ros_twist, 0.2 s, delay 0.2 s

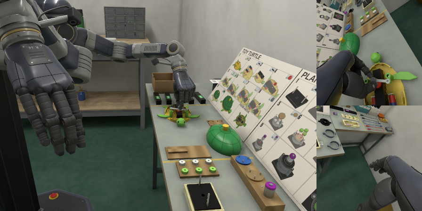R 494 -316 245, 0 0 -100, 89 -45 0, 96, tips 15 -12 123, 21 106 124, 4 106 125, -13 107 122, -28 104 102. L 559 308 56, 0 0 -100, -59 81 0, 1, tips 16 -35 124, 16 -58 126, 7 -43 68, -10 -42 60, -21 -40 55. Camera 755 -599 436, -28 88 -38, 95 32 3

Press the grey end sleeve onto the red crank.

right_twist: {linear: {x: 0.000, y: 0.000, z: 0.000}, angular: {x: 0.00, y: 0.00, z: 0.00}}
right_gripper: {position: 0.096}
right_thumb: {thumb_x: 0.000, thumb_y: 0.000, thumb_z: 0.000}
right_index: {index_x: 0.000, index_y: 0.000, index_z: 0.000}
right_middle: {middle_x: 0.000, middle_y: 0.000, middle_z: 0.000}
right_ring: {ring_x: 0.000, ring_y: 0.000, ring_z: 0.000}
right_little: {little_x: 0.000, little_y: 0.000, little_z: 0.000}
left_twist: {linear: {x: 0.000, y: 0.000, z: 0.000}, angular: {x: 0.00, y: 0.00, z: 0.00}}
left_gripper: {position: 0.007}
left_thumb: {thumb_x: 0.000, thumb_y: 0.008, thumb_z: 0.000}
left_index: {index_x: -0.005, index_y: -0.013, index_z: 0.001}
left_middle: {middle_x: 0.000, middle_y: 0.000, middle_z: 0.000}
left_ring: {ring_x: 0.000, ring_y: 0.000, ring_z: 0.000}
left_little: {little_x: 0.000, little_y: 0.000, little_z: 0.000}
